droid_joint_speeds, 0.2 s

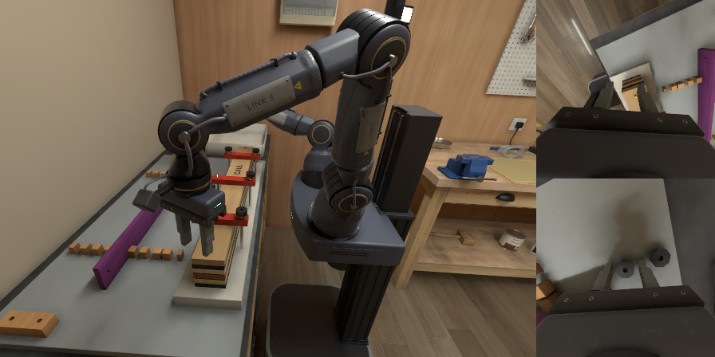R joints 18 71 2 30 -23 64 3, 697 -407 35, 17 -4 -98, -26 -96 0, 46. L joints 6 9 -19 95 -17 68 44, 389 417 251, 0 0 -100, 89 -45 0, 42. Torso joints 586. Base. Camera 255 778 590, 2 -88 -47, -100 -4 4

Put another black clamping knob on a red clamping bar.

[0.00, 0.01, 0.00, -0.01, 0.00, 0.00, 0.00, 0.95, 0.00, 0.00, 0.00, 0.00, 0.00, 0.00, 0.00, 0.61, 0.000, 0.000, 0.000, 0.00]
